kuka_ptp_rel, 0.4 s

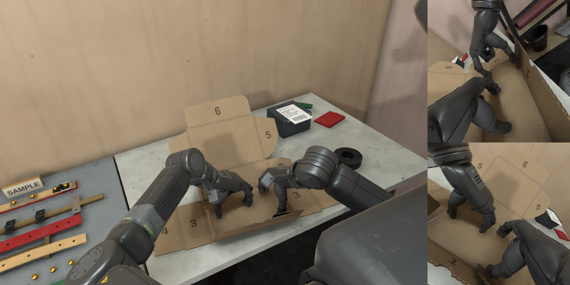R joints 21 12 -35 112 1 -86 45, 457 -68 36, 5 13 -99, 100 -7 4, 73, tips 14 3 124, 24 91 125, 6 91 125, -10 40 66, -22 39 60. L joints 58 23 -68 75 85 -61 -47, 499 28 17, 1 0 -100, -8 100 -1, 72, tips 15 -3 125, 24 -91 125, 6 -91 125, -10 -40 66, -22 -40 60. Torso joints 310. Base. Camera -41 252 658, 77 -27 -58, -40 -91 -10

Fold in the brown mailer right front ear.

R: PTP_REL {A1 -0.17, A2 0.08, A3 0.00, A4 -0.02, A5 -0.04, A6 0.20, A7 0.02}
R: GRIP(73.9)
L: GRIP(72.7)
L: SET_middle({middle_x 1.0, middle_y 1.3, middle_z 0.2})
